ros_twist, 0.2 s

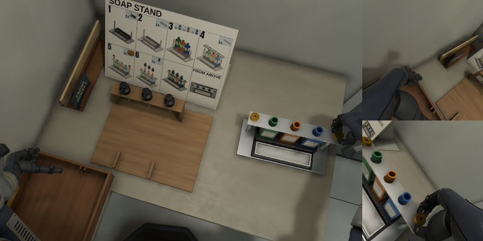R 524 -512 146, -1 0 -100, 96 28 -1, 19, tips 14 30 124, 23 64 125, 6 63 125, -10 42 57, -22 41 51. L 340 302 198, 36 -56 -75, -44 -81 39, 96, tips 15 12 123, 21 -106 124, 4 -106 125, -13 -107 122, -28 -104 102. Base. Camera 173 -94 1072, 35 5 -94, 11 -99 -1

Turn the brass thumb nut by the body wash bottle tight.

right_twist: {linear: {x: -0.001, y: 0.001, z: -0.001}, angular: {x: 0.01, y: -0.02, z: -1.76}}
right_gripper: {position: 0.004}
right_thumb: {thumb_x: 0.000, thumb_y: 0.000, thumb_z: 0.000}
right_index: {index_x: 0.000, index_y: 0.000, index_z: 0.000}
right_middle: {middle_x: 0.000, middle_y: 0.000, middle_z: 0.000}
right_ring: {ring_x: 0.001, ring_y: 0.006, ring_z: -0.005}
right_little: {little_x: 0.000, little_y: 0.000, little_z: 0.000}
left_twist: {linear: {x: 0.000, y: 0.000, z: 0.000}, angular: {x: 0.00, y: 0.00, z: 0.00}}
left_gripper: {position: 0.096}
left_thumb: {thumb_x: 0.000, thumb_y: 0.000, thumb_z: 0.000}
left_index: {index_x: 0.000, index_y: 0.000, index_z: 0.000}
left_middle: {middle_x: 0.000, middle_y: 0.000, middle_z: 0.000}
left_ring: {ring_x: 0.000, ring_y: 0.000, ring_z: 0.000}
left_little: {little_x: 0.000, little_y: 0.000, little_z: 0.000}
cmd_vel: {linear: {x: 0.000, y: 0.000}, angular: {z: 0.00}}
